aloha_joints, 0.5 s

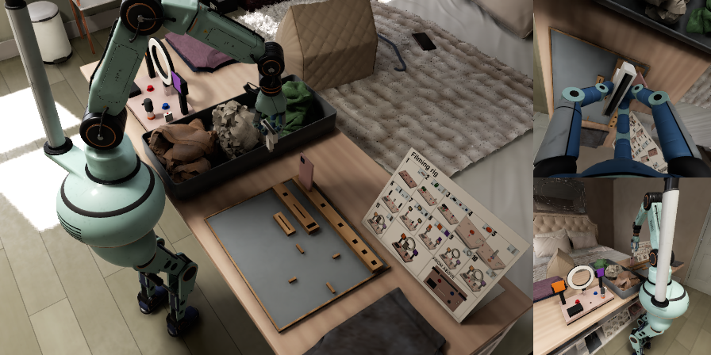R joints 47 18 102 5 56 -20, 326 -345 1077, 1 -1 -100, 87 -50 2, 8, tips 0 -21 147, 6 4 144, -4 5 146. Torso joints 306. Base. Camera -570 -1036 2098, 53 42 -74, 62 -79 -1
[0.825, 0.308, 1.783, 0.095, 0.972, -0.357, 0.06, 0.000, -0.021, 0.147, 0.006, 0.004, 0.144, -0.004, 0.005, 0.146, 0.306, 0.000, 0.000, 0.000]

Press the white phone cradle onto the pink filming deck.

[0.593, 0.097, 2.030, 0.081, 0.929, -0.162, 0.07, 0.000, 0.001, 0.135, -0.014, -0.010, 0.128, 0.017, -0.012, 0.127, 0.306, 0.000, 0.000, 0.000]
